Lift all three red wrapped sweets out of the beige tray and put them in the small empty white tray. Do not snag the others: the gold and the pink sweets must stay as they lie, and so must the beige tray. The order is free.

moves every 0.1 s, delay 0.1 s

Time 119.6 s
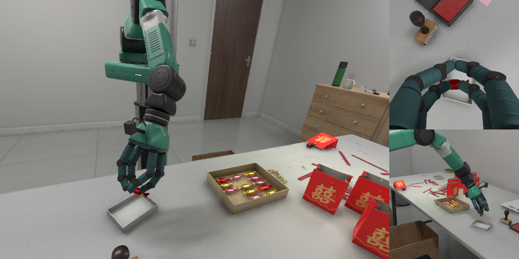C523 R470577334477585453410500544000t518495646i518508646m482513648r482487647e462474419

R482520491499508500500i500496499
R492513496
hold
R500501500
hold
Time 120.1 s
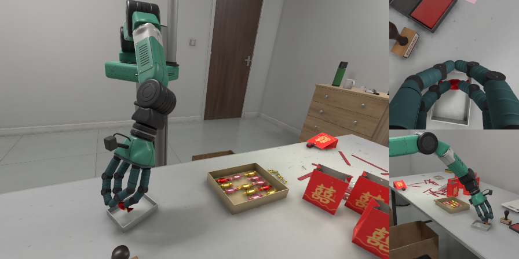C523 R463584331473585455415501552000t518495646i518508646m482513648r482487647e458484415

hold
hold
R500506498
R500512497
R500516498
R500514499
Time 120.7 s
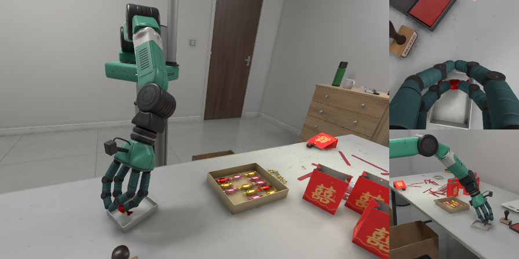C523 R463587331473585455414500552000t518495646i518508646m482513648r482487647e458486415

R500511500
R500508500
hold
hold
R500501500
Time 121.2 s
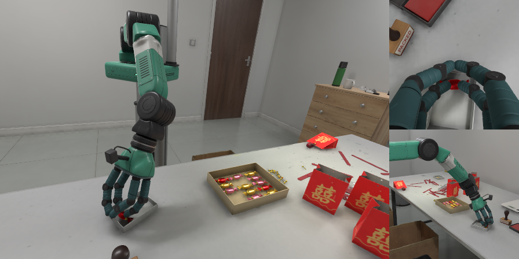C523 R463591331473585455414500552000t518495646i518508646m482513648r482487647e458491415

hold
hold
hold
hold
Rt500500499i500498498m500494497r500506497
Rt500494500i500503499m500499498r500501498
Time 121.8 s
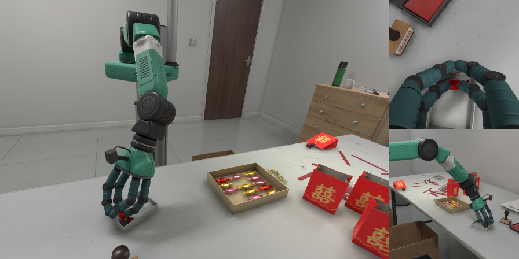C523 R463591331473585455414501552000t518495646i518508646m482513648r482487647e458491415

Rt500489500i500509500m500504499r500497499
R500500500t500489501i500510501m500505500r500496500
Rm500505500r500495500
Rr500497500
Rm500501500r500499500
